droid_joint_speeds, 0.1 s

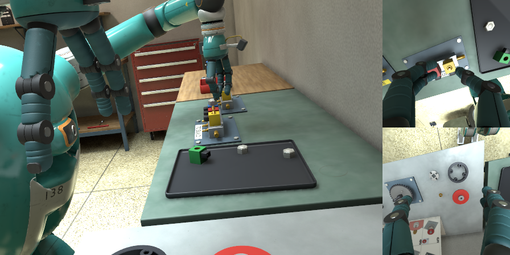R joints 17 134 29 101 -47 94 122, 408 -328 238, 0 0 -100, 0 100 0, 126, tips 0 -75 146, 12 74 147, -12 74 147. L joints 120 87 -75 110 -71 95 -54, 467 280 125, 0 0 -100, -27 -96 0, 33, tips 0 26 145, 12 -25 146, -12 -24 146. Torso joints 386. Base. Camera 574 -616 317, -20 93 -30, 98 17 -13

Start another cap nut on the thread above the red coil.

[-0.02, 0.00, -0.01, 0.02, 0.00, -0.03, 0.00, 0.00, 0.000, 0.000, 0.000, 0.000, 0.000, 0.000, 0.000, 0.000, 0.000, 0.03, -0.54, -0.11, -0.17, -0.13, -0.14, 2.46, 0.74, 0.000, 0.000, 0.000, 0.000, 0.000, 0.000, 0.000, 0.000, 0.000, 0.008, 0.000, 0.000, 0.00]
